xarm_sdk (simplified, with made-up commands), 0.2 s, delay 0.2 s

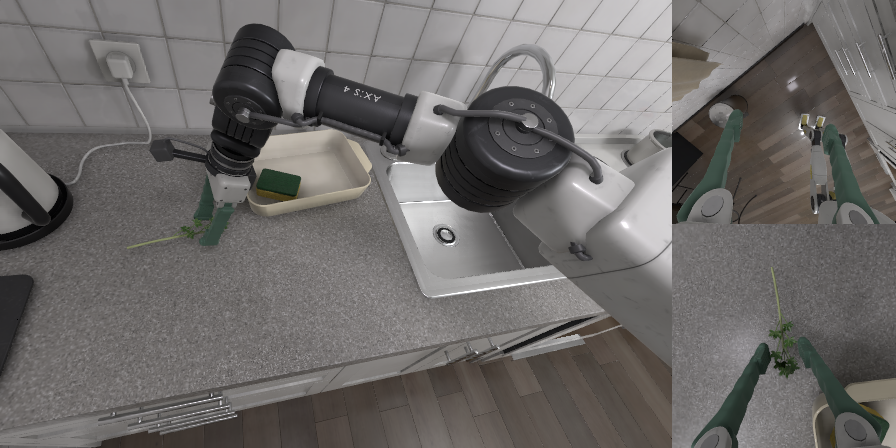R 815 -211 980, 19 28 -94, 83 -56 0, 44. L 501 438 1157, 0 0 -100, 0 -100 0, 124. Camera 502 -6 1484, 20 -58 -79, -83 -53 18
right.set_servo_cartesian([815.2, -210.7, 980.3, 179.8, -19.7, 56.3])
right.set_gripper_position(304)
left.set_servo_cartesian([501.4, 438.3, 1156.7, 179.9, 0.0, 0.1])
left.set_gripper_position(850)

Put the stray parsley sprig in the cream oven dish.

right.set_servo_cartesian([800.6, -304.8, 1009.5, 180.2, -19.9, 51.1])
right.set_gripper_position(296)
left.set_servo_cartesian([501.1, 437.8, 1157.1, 180.0, 0.0, 0.1])
